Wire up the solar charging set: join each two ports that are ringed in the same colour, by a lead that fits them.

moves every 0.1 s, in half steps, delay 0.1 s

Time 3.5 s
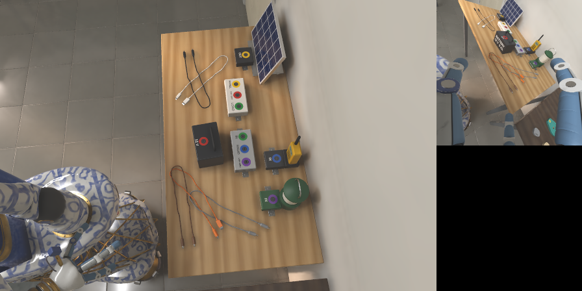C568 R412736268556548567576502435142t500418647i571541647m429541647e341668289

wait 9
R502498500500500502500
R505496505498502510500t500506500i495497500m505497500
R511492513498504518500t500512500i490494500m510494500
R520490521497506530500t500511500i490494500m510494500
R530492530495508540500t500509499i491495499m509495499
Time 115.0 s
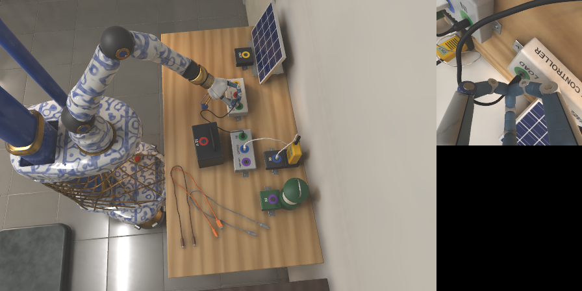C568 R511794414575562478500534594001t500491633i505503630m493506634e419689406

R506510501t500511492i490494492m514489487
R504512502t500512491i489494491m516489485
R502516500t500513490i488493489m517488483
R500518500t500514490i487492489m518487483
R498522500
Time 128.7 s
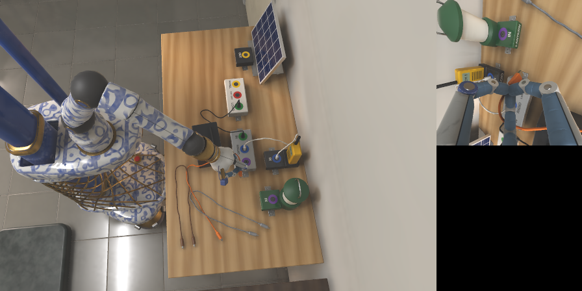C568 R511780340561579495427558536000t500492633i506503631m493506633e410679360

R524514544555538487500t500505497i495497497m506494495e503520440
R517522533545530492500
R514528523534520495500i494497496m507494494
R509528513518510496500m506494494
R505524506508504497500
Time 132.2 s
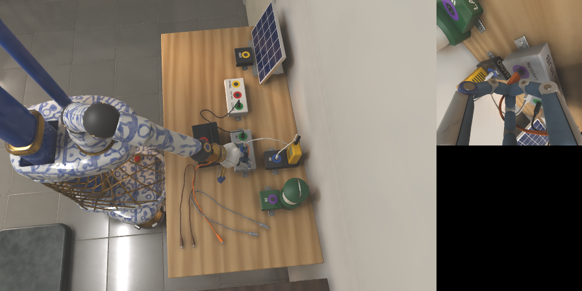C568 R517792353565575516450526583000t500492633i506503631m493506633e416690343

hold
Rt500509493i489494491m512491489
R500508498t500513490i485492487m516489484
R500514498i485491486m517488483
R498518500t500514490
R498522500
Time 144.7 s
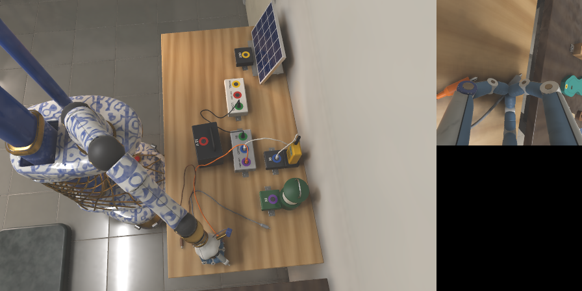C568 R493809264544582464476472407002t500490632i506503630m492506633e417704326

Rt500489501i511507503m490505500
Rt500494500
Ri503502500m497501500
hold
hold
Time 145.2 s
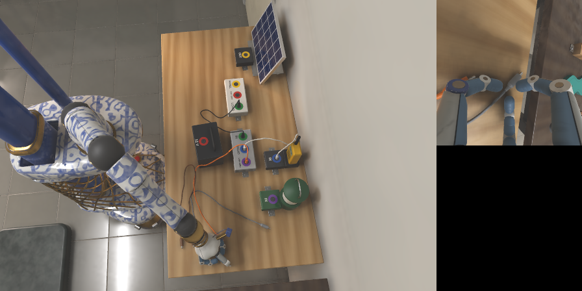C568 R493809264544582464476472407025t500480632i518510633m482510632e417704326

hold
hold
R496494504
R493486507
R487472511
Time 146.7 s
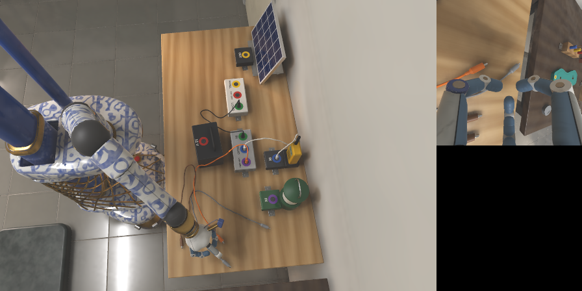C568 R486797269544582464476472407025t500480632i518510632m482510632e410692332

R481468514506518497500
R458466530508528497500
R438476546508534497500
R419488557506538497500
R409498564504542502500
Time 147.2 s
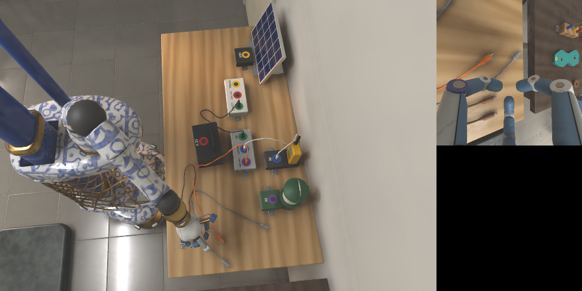C568 R473790278537583458453477415025t500480632i518511632m482510632e408682347

R413508562500542504500
R424516553499540506500
R441524535495538506500
R459528518493532509500
R480528504495520506500
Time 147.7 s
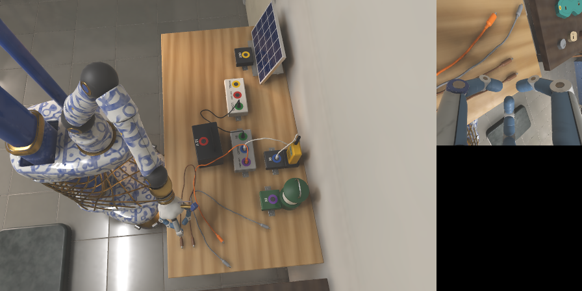C568 R454794289518582446428473436025t500480632i518511632m482510632e418682372

R492526495498510504500
R497516492
R500506496
hold
hold
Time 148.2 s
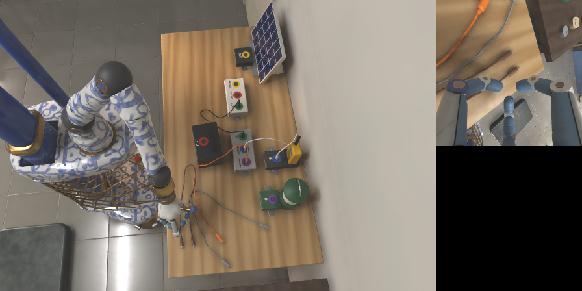C568 R453798288514582445426471439025t500480632i518511632m482510632e422685373

R503516490498506500500
R504534480498512500500
R506544475500512500500
R504542474500510498500
R502534476
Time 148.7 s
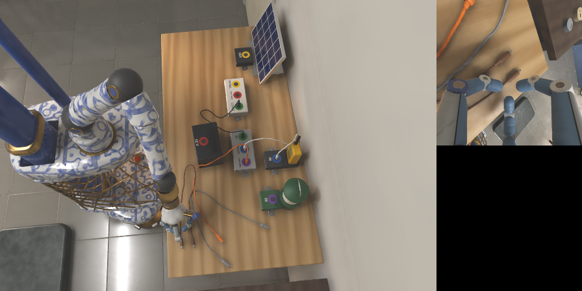C568 R454806283509582443421471445025t500480632i518511632m482510632e430693369

R504526482500502500500
R503518486
R501514490
R501514490
Rt500499501
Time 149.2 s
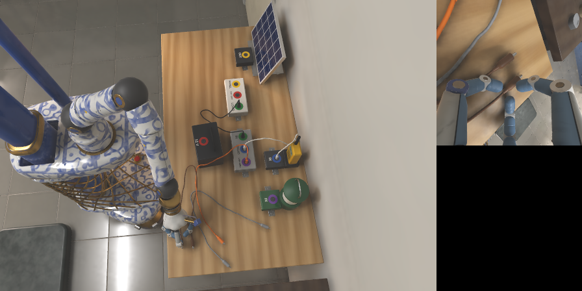C568 R455809281509582444421472446024t500480632i518511632m484511632e432695365

R499514494
Rm498499502
Rt500499502
Rt500502501i498499500m500498501
Rt500505501i496497500m502497501
hold
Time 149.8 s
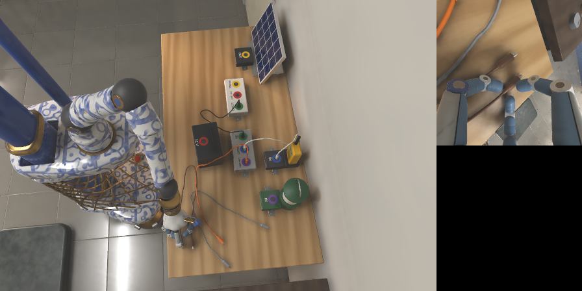C568 R455809281509583444421472446024t500480632i517510632m484511632e431695365

Rt500505500i496497500m503497500
Rt500505500i496498500m503496500
Ri496498500
Rt500504500i496498500m502496501
Rt500505500i500500501m502497501
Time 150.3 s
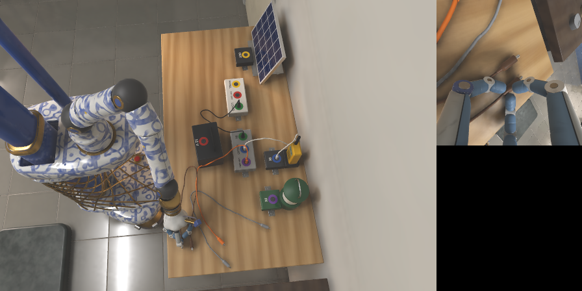C568 R455809280510582444421472446011t500487633i512507632m489508632e431695365

Ri500501500m503497501
Rt500499500m503497501
Rt500502499i498499500m501498499
Rt500504497i494497497m504496496
Rm503496496
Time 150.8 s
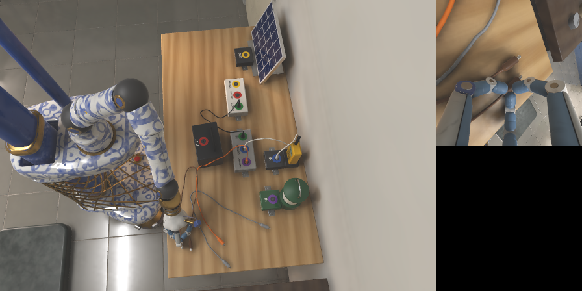C568 R455809280509582444421472446008t500488633i512507632m492507633e432696365

hold
hold
R500504498
R500496498
R498486498
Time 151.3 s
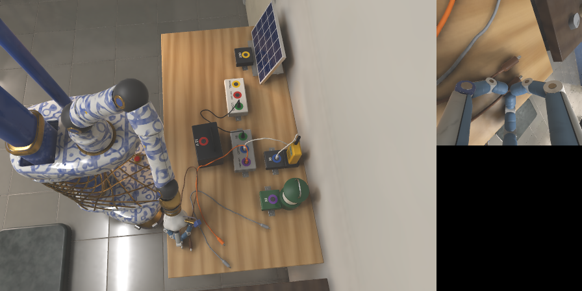C568 R455809280509582444421472446005t500489633i509505630m492507633e432695366

R498478502t500505497i497498499m505496496
R496470524506504499500i497498499m505496496
R492466547516510499500i499499500e461458515
R490460565530518497500t500504498i499499500e442448501
R490456573542526498500t500505497i498499499m506495495e433446488
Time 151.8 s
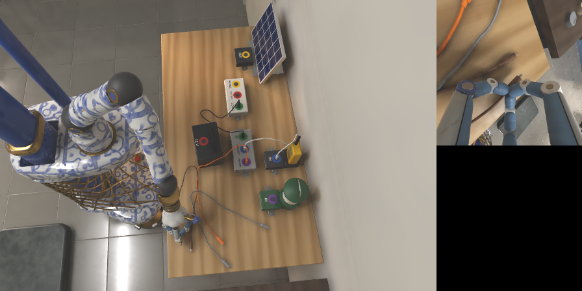C568 R454804285508585447419475447002t500490632i506504629m492506632e427690368

R491452581550532496500t500506497i497498499m507494495
R493450585550534496500t500506496i496498498m508493494
R494450589550534494500t500507496i496497497m509493493
R496448593547534492500i495497497
R497446599545534492500
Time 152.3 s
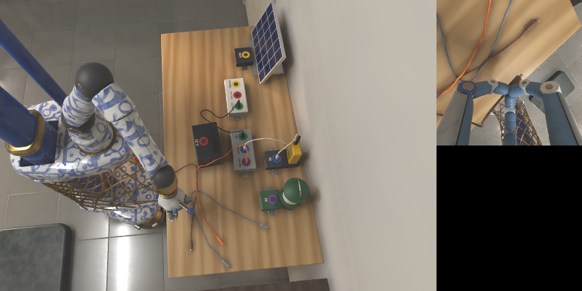C568 R452792307502599483406496466001t500491632i506503629m492507633e411678367

R497448601541532490500
R497450603537530489500
R495448603535530489500
R493448605533528489500
R495450609533528487500
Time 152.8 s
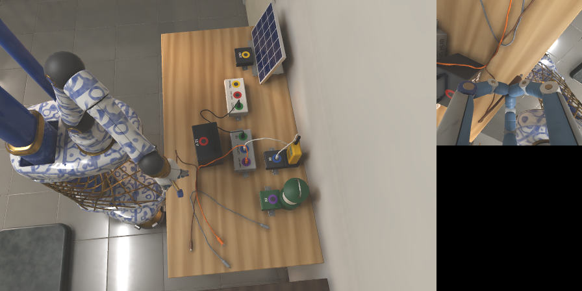C568 R451777337513598518401514499001t500491632i506503630m492507633e389669371

R503452606533530483500
R516454597534532479500
R539460581536532477500
R561468559538534475500
R582476543536532473500
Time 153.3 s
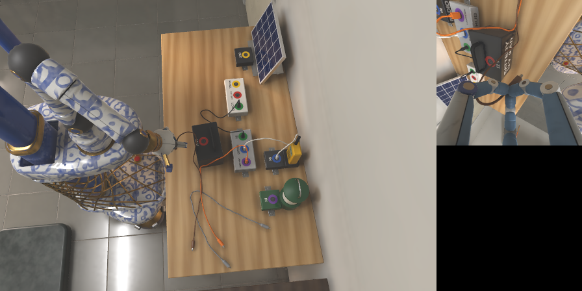C568 R457765362537585537409526531001t500491632i506503630m492507633e375667373

R589484532532528471500
R576498525530526471500
R554512515526524474500
R526534504516516481500
R508550499509508489500
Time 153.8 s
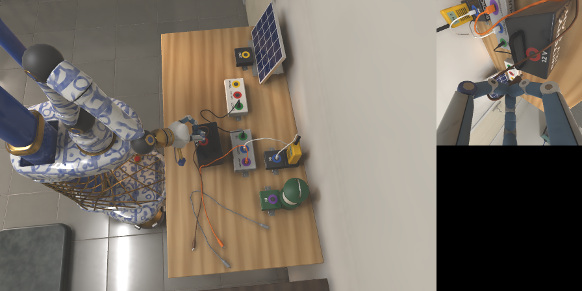C568 R475763369562565545425533557001t500491632i506503630m492507633e384668373

R502548498504504496500t500506496i496498498m508493494
R500532498t500505497i498498499m507494495
R500516500
R500506500
Ri497498498
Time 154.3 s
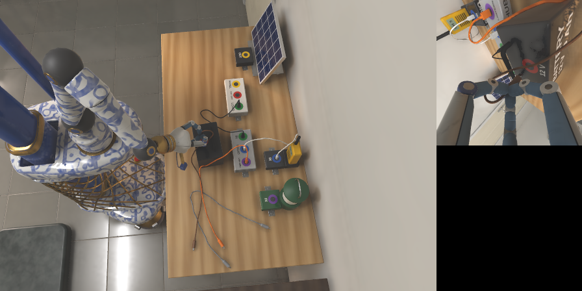C568 R476773369566560545428534561001t500491633i506503630m493507633e395671372

hold
hold
hold
hold
hold
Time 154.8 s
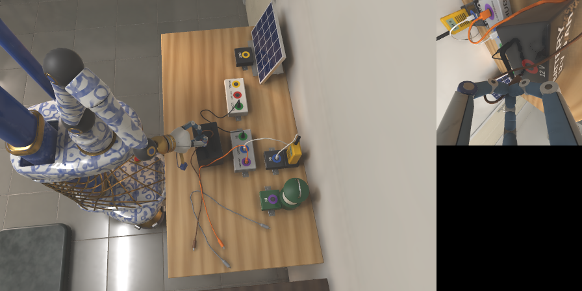C568 R476773369566560544428534561001t500491633i506503630m493507633e395671372

hold
R498510498t500507496i496498497m508493493
R498520496498500500500t500510493i492496494m512491489
R498522496i491495494m513490489
R498520498496500500500t500510493
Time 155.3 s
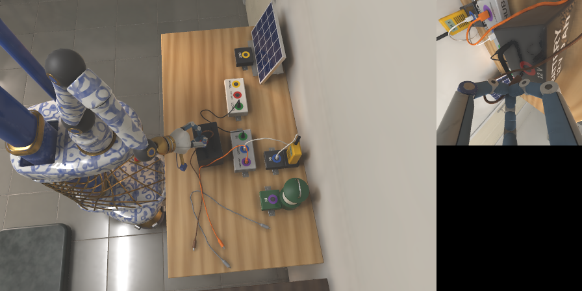C568 R475775368566560544428534561001t500491633i506503630m493507633e396671371

R500516502
R503510508
R503508510
R503508506t500511492i490494492m514489487
R502512504
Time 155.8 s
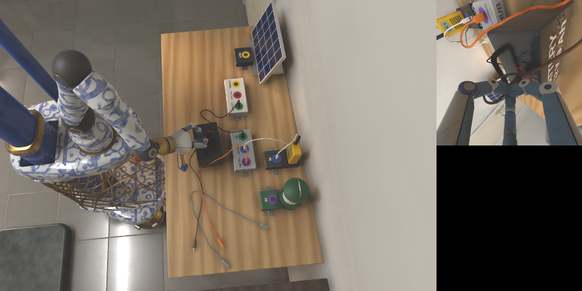C568 R476779369566561543428535560000t500491633i505503630m493507634e400672372

R500514502t500513490i489493490m516489485
R498516500t500514489i487493489m517488483
R498520498t500515489i487492488m518487482
R498522498
R500522500
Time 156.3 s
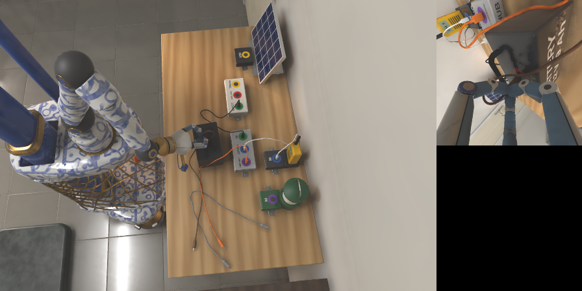C568 R475781369567561543429536560000t500491633i505503630m492506634e402673371

R498520500
R500520502500500502500
R500520502
R500518502
R500510502
